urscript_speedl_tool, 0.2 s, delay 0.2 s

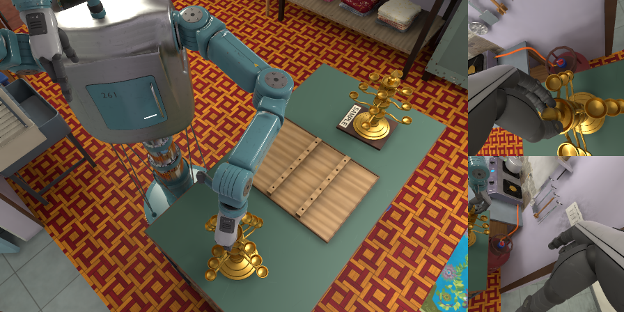R -378 484 527, 0 100 0, 15 0 -99, 72, tips 15 -12 123, 15 105 124, 6 43 74. L -63 837 314, 10 93 36, 24 -37 90, 21, tips 16 -28 125, 24 -64 125, 6 -65 126. Base. Camera 1939, -5 84 54, 100 7 0

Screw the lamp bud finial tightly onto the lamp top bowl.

speedl(in_tool([0.000, 0.000, 0.000, 0.00, 0.00, 0.00]), a=5) # right
rq_move(63) # right
set_thumb([0.000, 0.000, 0.000]) # right
set_index([0.000, 0.000, 0.000]) # right
set_middle([0.000, 0.000, 0.000]) # right
speedl(in_tool([0.001, -0.002, 0.000, 0.03, -0.79, 1.89]), a=5) # left
rq_move(239) # left
set_thumb([0.000, 0.000, 0.000]) # left
set_index([0.000, 0.000, 0.000]) # left
set_middle([0.000, 0.000, 0.000]) # left
set_base([0.000, 0.000, 0.00])
